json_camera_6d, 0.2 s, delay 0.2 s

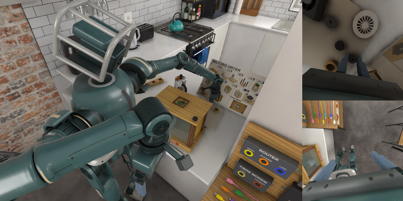R 4 190 488, 0 76 65, -46 58 -67, 110. L 435 22 1322, 0 76 65, 25 -63 74, 26. Base. Camera 899, 0 -76 -65
{"right": {"position": [0.004, 0.190, 0.488], "rotation": [0.886, 0.298, -0.356, -0.464, 0.577, -0.672], "gripper": 0.110}, "left": {"position": [0.435, 0.022, 1.322], "rotation": [-0.969, -0.161, 0.189, 0.248, -0.627, 0.738], "gripper": 0.026}, "base": [0.000, 0.000, 0.000]}

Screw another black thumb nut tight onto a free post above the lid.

{"right": {"position": [0.005, 0.190, 0.488], "rotation": [0.886, 0.298, -0.356, -0.464, 0.577, -0.673], "gripper": 0.110}, "left": {"position": [0.436, 0.021, 1.322], "rotation": [-0.968, -0.162, 0.189, 0.249, -0.627, 0.738], "gripper": 0.018}, "base": [0.000, 0.000, 0.000]}
